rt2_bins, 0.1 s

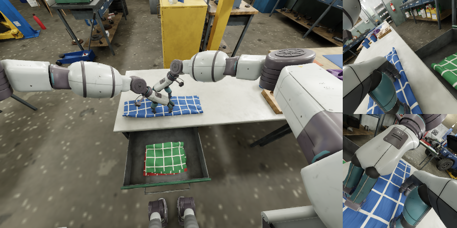R 731 9 822, 0 -1 -100, -2 100 -1, 80, tips 21 8 153, 30 108 155, 6 108 154. L 618 13 821, 0 0 -100, -3 100 0, 80, tips 21 -8 153, 29 -108 155, 6 -108 155. Base. Camera 179 -6 1444, 55 -5 -84, -9 -100 0

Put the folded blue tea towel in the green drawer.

0 128 128 128 128 128 128 83 128 128 128 128 128 128 128 128 128 128 128 128 128 128 128 82 128 128 128 128 128 128 128 128 128 128 128 128
